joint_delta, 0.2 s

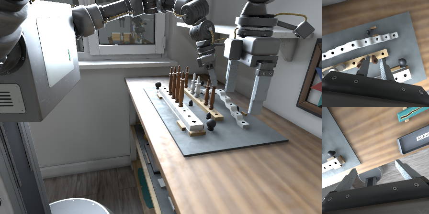R joints 130 21 -129 85 -71 39 148, 577 -247 1035, 0 0 -100, 0 -100 0, 110. L joints 112 22 -116 83 -59 8 135, 672 179 934, 33 -11 -94, -33 -94 0, 30. Torso joints 637. Base. Camera 372 -642 1187, 9 91 -41, 100 -8 3

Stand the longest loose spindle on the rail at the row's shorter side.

L500500500500500500500470 B500500500
